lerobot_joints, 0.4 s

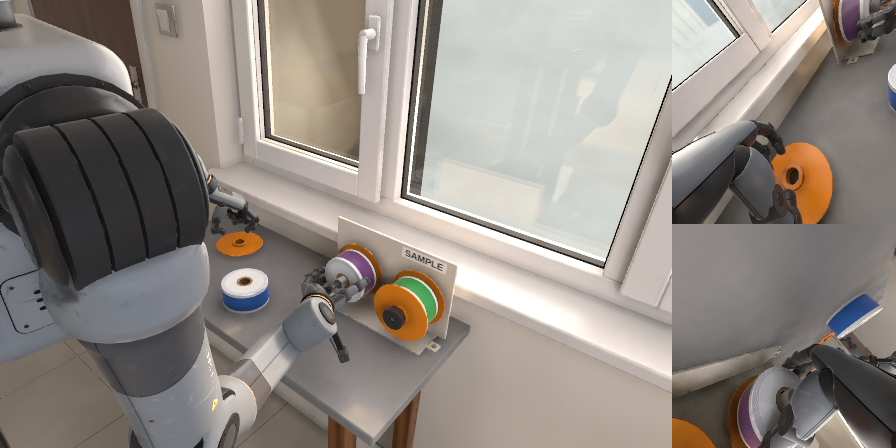R joints 1 -4 -34 64 -46 9 -74, 559 83 74, 99 16 1, -14 86 -49, 96, tips 17 -15 121, 29 103 124, 6 105 125, -17 99 122. L joints 46 77 -105 78 43 11 47, 518 469 41, -1 -1 -100, -94 35 1, 30, tips 17 -14 109, 27 -78 110, 6 -44 75, -13 -40 66. Torso joints 729. Camera -1 -519 684, 58 65 -49, 75 -66 2
{"right_j1.pos": 0.7, "right_j2.pos": -4.5, "right_j3.pos": -34.5, "right_j4.pos": 63.7, "right_j5.pos": -46.1, "right_j6.pos": 9.0, "right_j7.pos": -73.9, "right_grip.pos": 100, "right_thumb_x.pos": 17.3, "right_thumb_y.pos": -14.5, "right_thumb_z.pos": 121.3, "right_index_x.pos": 28.8, "right_index_y.pos": 103.1, "right_index_z.pos": 124.0, "right_middle_x.pos": 5.6, "right_middle_y.pos": 105.3, "right_middle_z.pos": 124.6, "right_ring_x.pos": -17.3, "right_ring_y.pos": 99.4, "right_ring_z.pos": 121.6, "left_j1.pos": 46.0, "left_j2.pos": 76.5, "left_j3.pos": -104.6, "left_j4.pos": 77.7, "left_j5.pos": 42.7, "left_j6.pos": 11.3, "left_j7.pos": 46.7, "left_grip.pos": 31, "left_thumb_x.pos": 16.8, "left_thumb_y.pos": -14.3, "left_thumb_z.pos": 108.7, "left_index_x.pos": 26.8, "left_index_y.pos": -78.3, "left_index_z.pos": 109.5, "left_middle_x.pos": 5.6, "left_middle_y.pos": -43.7, "left_middle_z.pos": 74.5, "left_ring_x.pos": -13.1, "left_ring_y.pos": -40.0, "left_ring_z.pos": 66.2, "t1.pos": 729.4}

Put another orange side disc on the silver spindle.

{"right_j1.pos": -7.8, "right_j2.pos": -0.8, "right_j3.pos": -37.5, "right_j4.pos": 73.1, "right_j5.pos": -48.1, "right_j6.pos": 7.9, "right_j7.pos": -73.6, "right_grip.pos": 100, "right_thumb_x.pos": 17.3, "right_thumb_y.pos": -21.6, "right_thumb_z.pos": 117.4, "right_index_x.pos": 30.0, "right_index_y.pos": 112.3, "right_index_z.pos": 119.5, "right_middle_x.pos": 5.6, "right_middle_y.pos": 114.4, "right_middle_z.pos": 120.1, "right_ring_x.pos": -18.3, "right_ring_y.pos": 112.9, "right_ring_z.pos": 117.6, "left_j1.pos": 45.0, "left_j2.pos": 72.5, "left_j3.pos": -104.8, "left_j4.pos": 72.4, "left_j5.pos": 43.4, "left_j6.pos": 12.7, "left_j7.pos": 46.7, "left_grip.pos": 32, "left_thumb_x.pos": 16.9, "left_thumb_y.pos": -13.7, "left_thumb_z.pos": 108.8, "left_index_x.pos": 26.5, "left_index_y.pos": -78.3, "left_index_z.pos": 109.5, "left_middle_x.pos": 5.6, "left_middle_y.pos": -43.8, "left_middle_z.pos": 74.1, "left_ring_x.pos": -13.3, "left_ring_y.pos": -40.0, "left_ring_z.pos": 66.3, "t1.pos": 729.4}
